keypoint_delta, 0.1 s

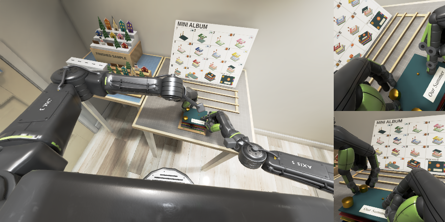R 164 484 274, -61 66 44, 25 -37 90, 0, tips 21 44 80, 17 48 125, 6 44 74, -10 40 66, -22 39 60. L 97 474 333, 0 100 0, -68 0 -73, 25, tips 16 -27 125, 24 -67 126, 6 -67 125, -10 -40 65, -22 -40 57. Base. Head 5 57. Camera 548, 0 83 55, 100 0 0

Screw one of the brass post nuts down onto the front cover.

R500502500500502500500502500t500500500i499499500m500500500r500500500l500500500 L501500500520500494481500505t500499500i500501500m500501500r500500501l500500502 B500500500
